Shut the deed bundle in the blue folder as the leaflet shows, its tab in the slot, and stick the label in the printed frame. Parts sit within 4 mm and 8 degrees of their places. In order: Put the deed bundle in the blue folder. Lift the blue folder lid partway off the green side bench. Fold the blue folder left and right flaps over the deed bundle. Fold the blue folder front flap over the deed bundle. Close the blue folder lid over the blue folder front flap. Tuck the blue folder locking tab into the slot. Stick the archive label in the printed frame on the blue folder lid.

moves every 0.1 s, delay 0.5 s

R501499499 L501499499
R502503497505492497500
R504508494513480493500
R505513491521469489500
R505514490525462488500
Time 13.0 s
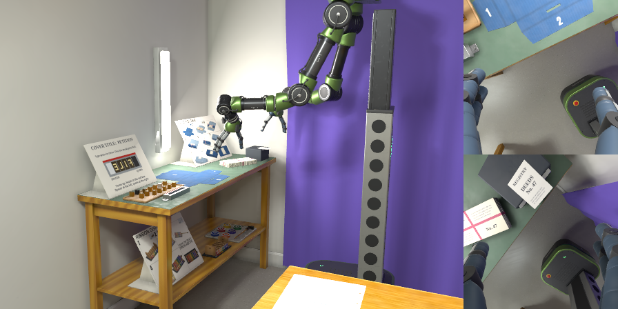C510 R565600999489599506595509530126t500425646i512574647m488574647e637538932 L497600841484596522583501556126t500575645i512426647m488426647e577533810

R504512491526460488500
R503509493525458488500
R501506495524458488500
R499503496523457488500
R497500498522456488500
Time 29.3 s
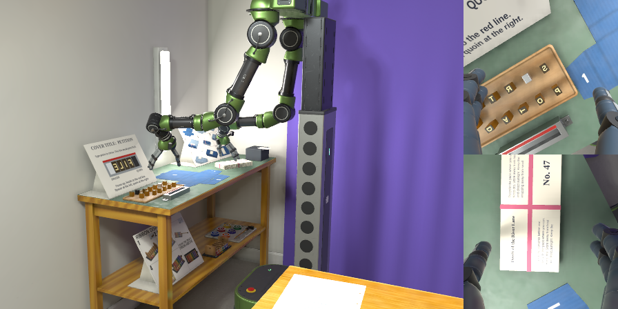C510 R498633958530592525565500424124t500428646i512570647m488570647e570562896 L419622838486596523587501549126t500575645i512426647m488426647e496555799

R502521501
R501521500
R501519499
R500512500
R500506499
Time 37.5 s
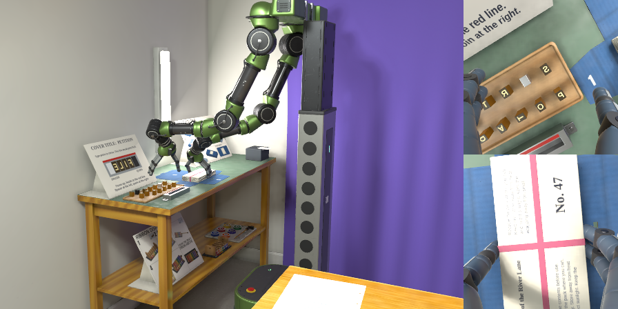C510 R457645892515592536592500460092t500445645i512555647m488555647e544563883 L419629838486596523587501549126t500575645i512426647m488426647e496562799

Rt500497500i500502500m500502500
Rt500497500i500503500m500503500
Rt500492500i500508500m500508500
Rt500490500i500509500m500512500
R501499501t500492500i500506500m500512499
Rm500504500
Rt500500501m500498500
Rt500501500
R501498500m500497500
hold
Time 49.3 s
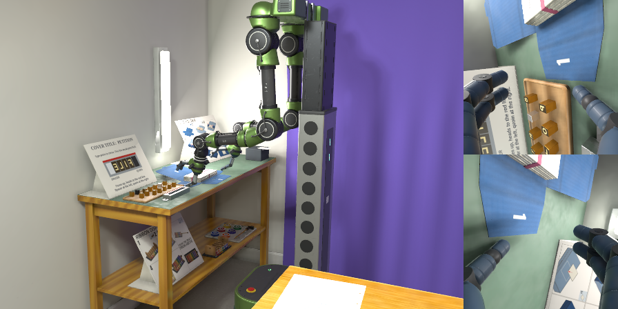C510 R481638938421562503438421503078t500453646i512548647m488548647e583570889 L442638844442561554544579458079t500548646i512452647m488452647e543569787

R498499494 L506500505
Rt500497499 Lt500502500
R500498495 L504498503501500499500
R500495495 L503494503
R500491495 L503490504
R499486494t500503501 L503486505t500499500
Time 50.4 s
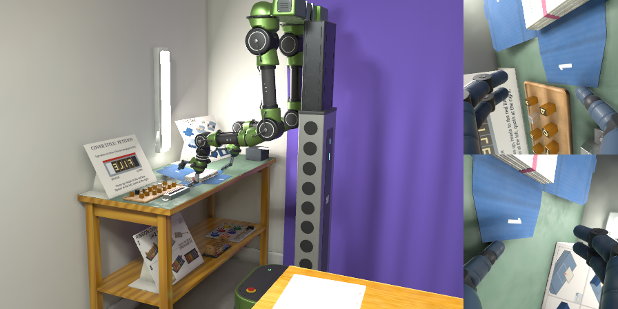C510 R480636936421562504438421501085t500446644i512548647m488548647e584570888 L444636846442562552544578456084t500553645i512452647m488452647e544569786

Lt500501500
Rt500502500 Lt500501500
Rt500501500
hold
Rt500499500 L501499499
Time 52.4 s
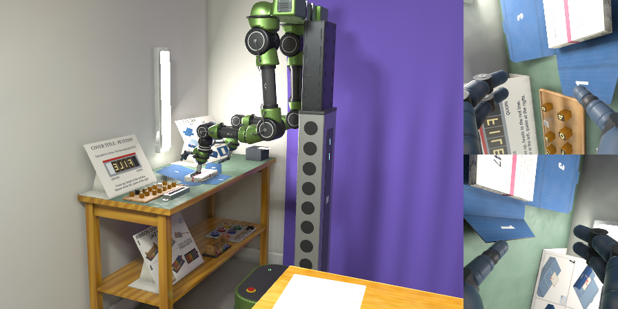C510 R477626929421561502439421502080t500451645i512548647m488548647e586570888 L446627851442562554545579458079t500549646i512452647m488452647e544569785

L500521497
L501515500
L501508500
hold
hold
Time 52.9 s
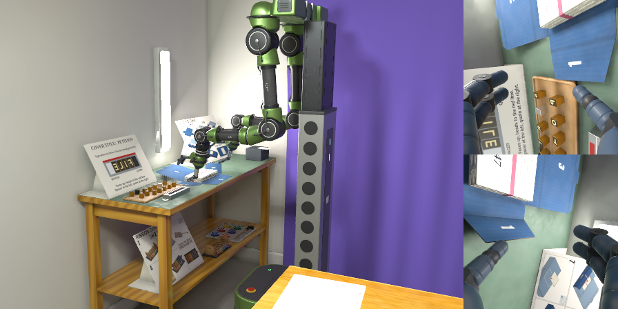C510 R477626929421561502439421502080t500450645i512548647m488548647e586570888 L443633843442562553546579459079t500549646i512452647m488452647e545569786

hold
L501500502
L501501504
L502501506
Rt500500499 L502501505500499500500
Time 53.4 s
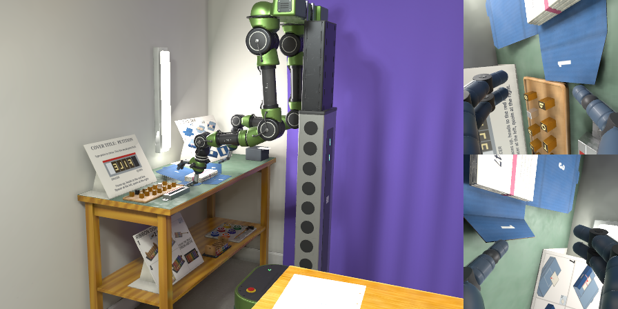C510 R477626929421562502438421502080t500450646i512548647m488548647e586570888 L443637843441562553546579459079t500549646i512452647m488452647e544569786

L502500504
hold
L501497503
L502494504
Rt500498500 L503490506
L504487507
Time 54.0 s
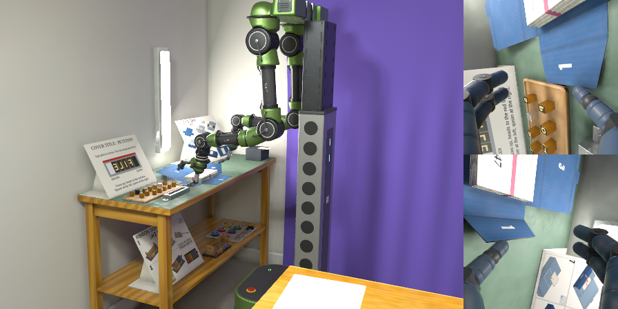C510 R477626929421562502438421502079t500452645i512548647m488548647e586570888 L443637844441562552546579459080t500549646i512452647m488452647e544569786

L505483509501501500500
Rt500497501 L505480512
Rt500496501 L506480515
L507482516t500499500
L505488513501500500500
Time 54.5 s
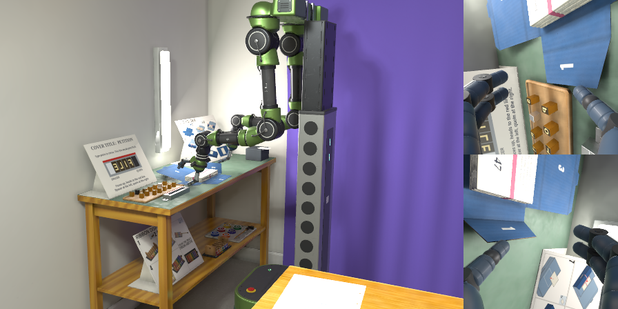C510 R477626929421562502438421502078t500452645i512548647m488548647e586570888 L444635846441562552546579459080t500550646i512452647m488452647e544569786

Rt500495500
L501498503
hold
Lt500501500
R499501498t500494499 L501500501
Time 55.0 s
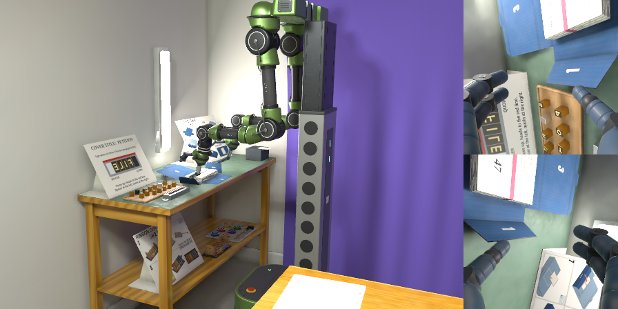C510 R477626929421562502438421502078t500453646i512548647m488548647e586570888 L446627851441562552546579458079t500548645i512452647m488452647e544569785

R497500495500499500500 L503499506
R494498491500498500500 L505497512
R492498486 L507497518
R491499484 L508498521t500502500
R492500484499499501500t500496500 L508500520t500503500
R494500486t500499500 L507500516500501500500
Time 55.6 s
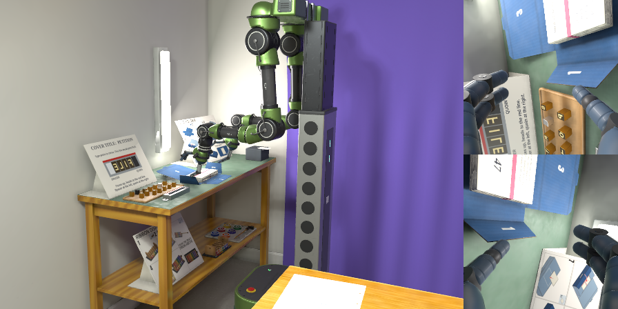C510 R477626929421562502438421502079t500452646i512548647m488548647e586570888 L446627852441562553546579458079t500548645i512452647m488452647e544569785

R497502491 L505502509t500502500
R500505496t500502500 L503505503
R502509501 L501510498
R503514505t500503501 L499514495501501500500
R503519507500499500500t500503501 L498519493
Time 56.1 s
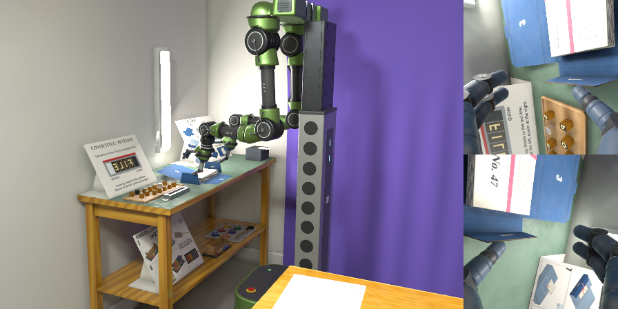C510 R474626923421562500438421500084t500446645i512548647m488548647e586570889 L449626859441562553546579458080t500549645i512452647m488452647e542569785

R503522507 L497522492
R503522505t500502500 L499523494t500499500
R502519502 L500520496
R502513500 L501512499
R501506499
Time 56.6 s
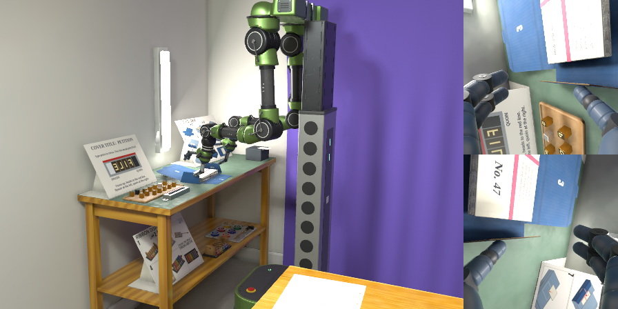C510 R474629923421562500438421500082t500449645i512548647m488548647e585570889 L449629860442562553545579458081t500550645i512452647m488452647e541569785

R500498497 L501502501500500500500
R499493496t500499500
R499489494t500499500 Lt500502500
R499488492
R498488489
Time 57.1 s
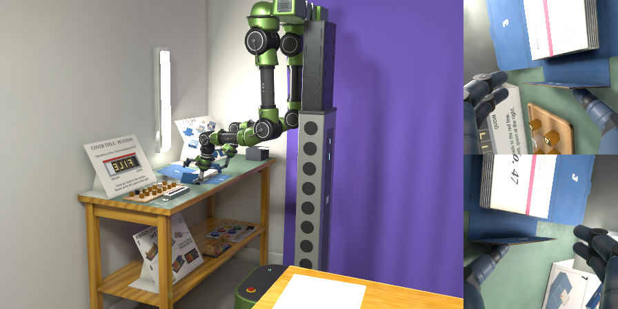C510 R474637925421562499438421500078t500452646i512548647m488548647e584570890 L449637858442562554545579458079t500548645i512452647m488452647e541569786

R497489487
R496491486t500499500 L501500501501500500500t500502500
R495493485499500501500
R495496486t500497500
R495498487t500496500 Lt500503500
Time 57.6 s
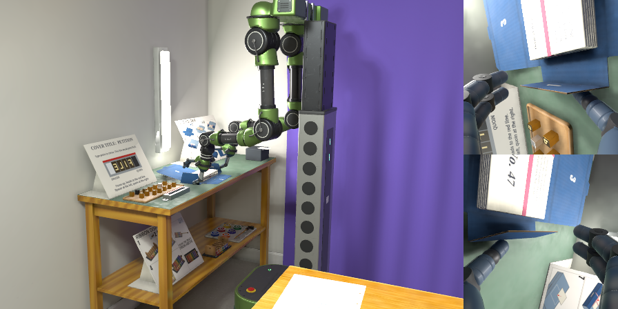C510 R474634924421562500438421499079t500451646i512548647m488548647e585570889 L449638858442562553545578457079t500548645i512452647m488452647e541569786

R496500489
R497501491t500495500
R498502493
R499502495t500494500
hold
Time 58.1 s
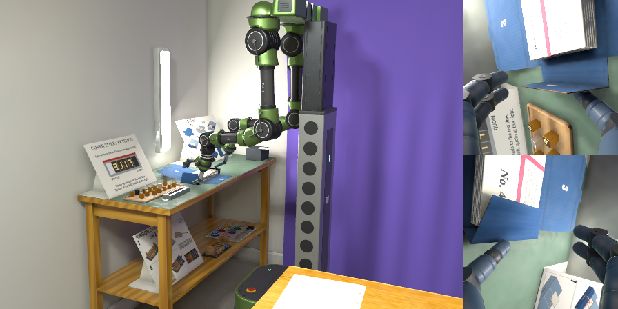C510 R472630918421562499438421499077t500453645i512548647m488548647e585570890 L449638858443562554545579457079t500549645i512452647m488452647e540569786

Rt500493500
hold
Rt500492500
hold
hold
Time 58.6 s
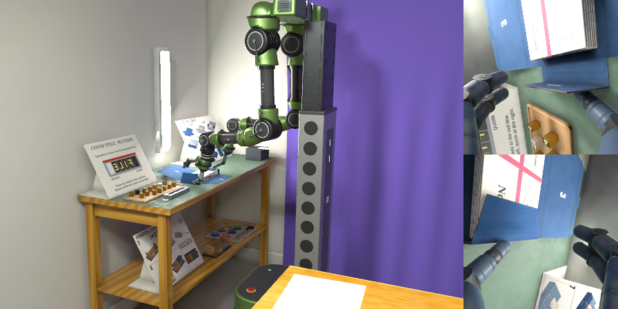C510 R471630915421562499438421499077t500453645i512548647m488548647e585570890 L449638858443562554545579457080t500549645i512452647m488452647e541569786

R500502499t500492499
R500503498
Rt500491499
R500503498 L501499500
L501496502t500501501
L502491503
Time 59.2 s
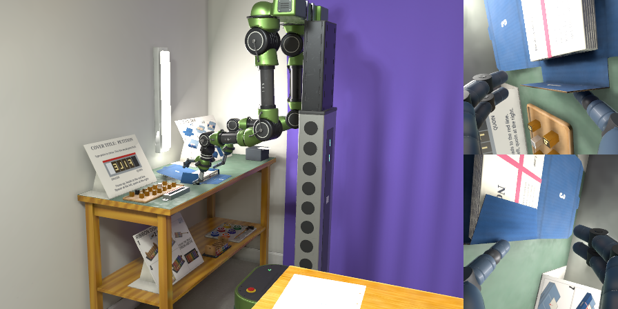C510 R471630915421561499439421500078t500452646i512548647m488548647e585570890 L449638858443562554545579457080t500549645i512452647m488452647e540569786

L503488506
Rt500491500 L504486508
L504486511t500499500
L505488512t500498499
L506490515
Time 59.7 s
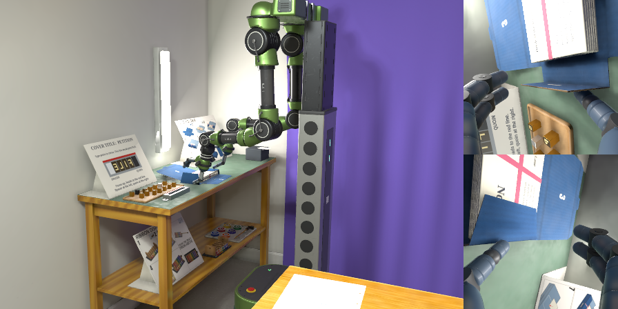C510 R470630914421561499439421500079t500452645i512548647m488548647e585570890 L449637858442562554545579457081t500551646i512452647m488452647e541569786

L506493516t500498499
R501500499t500493499 L505496515
R501498499 L504498512
R501497498 L502497507
R501496497 L502495504t500503501
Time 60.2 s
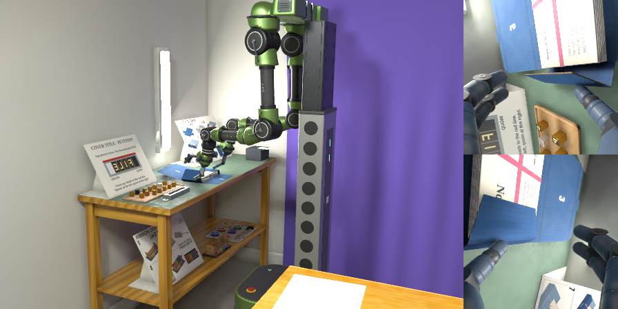C510 R470630914421561499439421499081t500450646i512548647m488548647e585570890 L451631862443562553545578457079t500549645i512452647m488452647e540569786

R500497495t500497500 L502493505
R499498492t500499500 L505493510
R498499491t500501500 L506498514t500501500
R497500491t500502500 L507504516
Rt500503500 L505505512
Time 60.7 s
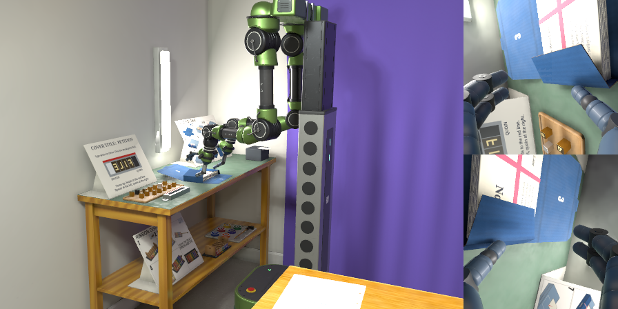C510 R470630914421561499439421500084t500446645i512548647m488548647e585570890 L452630867443562554545579457079t500548645i512452647m488452647e539570786

Rt500503501
Rt500503501
R501499499t500503501
Rt500503500 L501500499
hold
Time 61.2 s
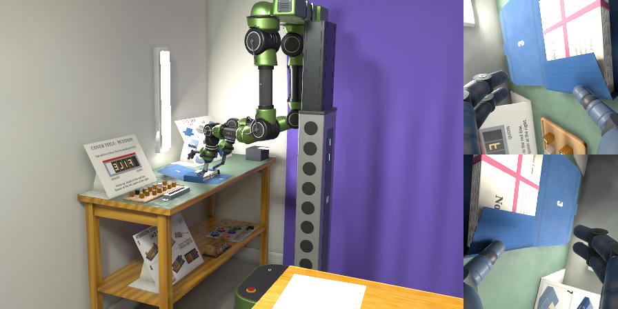C510 R469629911421561499439421500084t500447645i512548647m488548647e585570890 L454629872442562554545579458080t500549646i512452647m488452647e537570787

hold
hold
Rt500499500 L501501499
hold
hold
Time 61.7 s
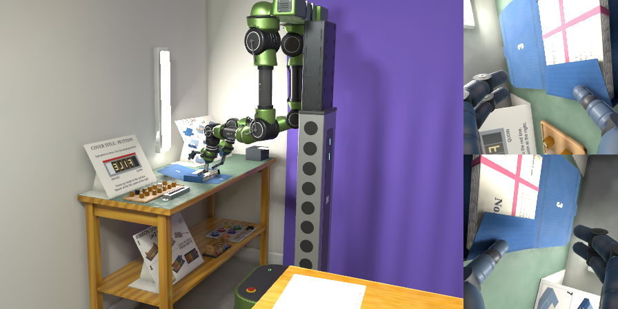C510 R469629911421561499439421500079t500451646i512548647m488548647e585570890 L454630872442562554545579458080t500549646i512452647m488452647e537570787

L500500500t500501500
hold
hold
R503497507t500499499 L498497493
R506494516t500498499 L494494484
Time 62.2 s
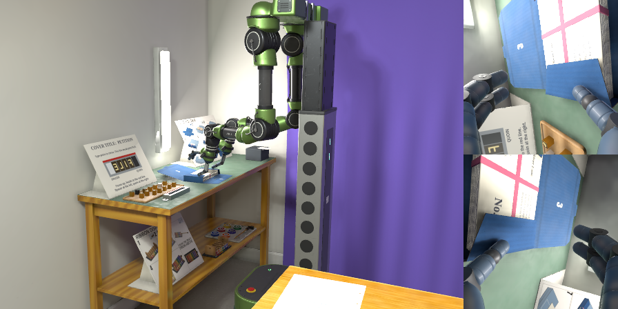C510 R469629911421561499439421500079t500452646i512548647m488548647e585570890 L454630872442562554545579458079t500549646i512452647m488452647e537570787

R511494527 L490494473
R513497533 L488497466
R513506532 L488506467
R511515527t500500501 L491516472
R507523516t500501501 L494523484
